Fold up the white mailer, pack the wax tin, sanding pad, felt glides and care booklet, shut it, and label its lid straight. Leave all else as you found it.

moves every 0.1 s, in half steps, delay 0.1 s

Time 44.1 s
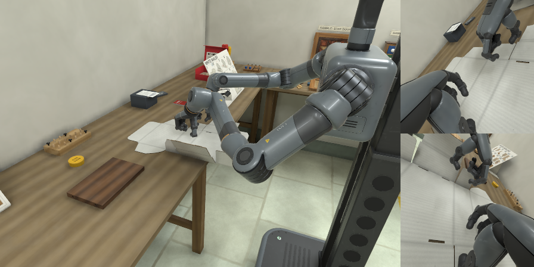C528 R504644546499600497426497433030t517515608i527578609m506544575r487540567e608592570 L489637502503600496562495422027t517483607i527424609m506456575r487460567e538605404

R506500532498464504500 L502566500
R508500534498466502500 L502550500
R508502534498466502500 L500536500
R506512528498470502500 L500526500
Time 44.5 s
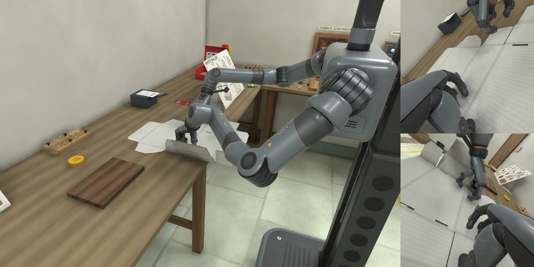C528 R505644553498600495447494415030t517515608i527578609m506544575r487540567e604590570 L489651502503600496563495423027t517483607i527424609m506456575r487460567e542609404

R502528518500480502500
R500542508500490500500 Li500497502
R496544504 Li500497503
R496534498 Lt500500501
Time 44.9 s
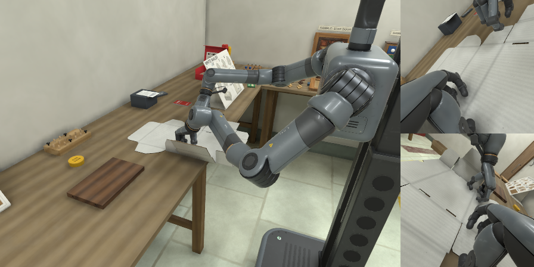C528 R506649557497600493461493408030t517515608i527578609m506544575r487540567e598589567 L488652502502600498563497423026t517483607i527426607m506456575r487460567e543609405

R494518492
R494508486 Li500496504
R494504486
R494504488 Lt500501501i500495504
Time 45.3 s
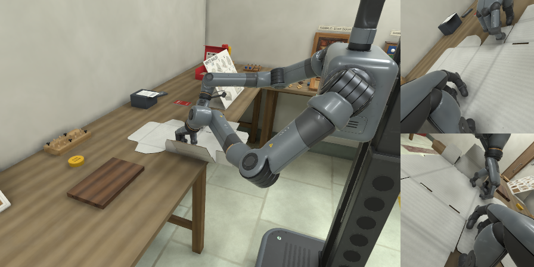C528 R505653556497600493461493408030t517515608i527578609m506544575r487540567e597591565 L488652502502600498563497423026t517483607i527426607m506456575r487460567e543609404

hold
hold
R496486494 L504526498i500494504
R494468490498500500500 L504528498i500493505
